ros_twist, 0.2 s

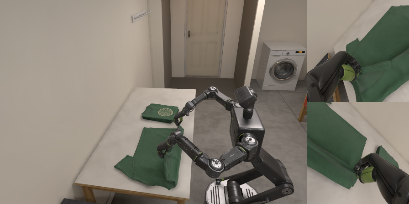R 523 -245 75, -4 0 -100, 100 0 -4, 0, tips 15 49 120, 24 57 125, 3 57 125, -13 53 122, -28 54 109. L 587 237 154, -5 1 -100, -97 22 5, 0, tips 15 -48 121, 19 -58 126, 4 -57 125, -12 -52 122, -27 -53 109. Base. Camera 401 1320 1201, 19 -85 -49, -98 -18 -6

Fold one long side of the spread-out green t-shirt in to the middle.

right_twist: {linear: {x: 0.037, y: 0.001, z: -0.031}, angular: {x: 0.00, y: 0.00, z: 0.00}}
right_gripper: {position: 0.000}
right_thumb: {thumb_x: 0.000, thumb_y: 0.000, thumb_z: 0.000}
right_index: {index_x: 0.000, index_y: 0.000, index_z: 0.000}
right_middle: {middle_x: 0.000, middle_y: 0.000, middle_z: 0.000}
right_ring: {ring_x: 0.000, ring_y: 0.000, ring_z: 0.000}
right_little: {little_x: 0.000, little_y: 0.000, little_z: 0.000}
left_twist: {linear: {x: 0.105, y: 0.003, z: -0.094}, angular: {x: 0.00, y: -0.01, z: -0.21}}
left_gripper: {position: 0.000}
left_thumb: {thumb_x: 0.000, thumb_y: 0.000, thumb_z: 0.000}
left_index: {index_x: 0.000, index_y: 0.000, index_z: 0.000}
left_middle: {middle_x: 0.000, middle_y: 0.000, middle_z: 0.000}
left_ring: {ring_x: 0.000, ring_y: 0.000, ring_z: 0.000}
left_little: {little_x: 0.000, little_y: 0.000, little_z: 0.000}
cmd_vel: {linear: {x: 0.000, y: 0.000}, angular: {z: 0.00}}
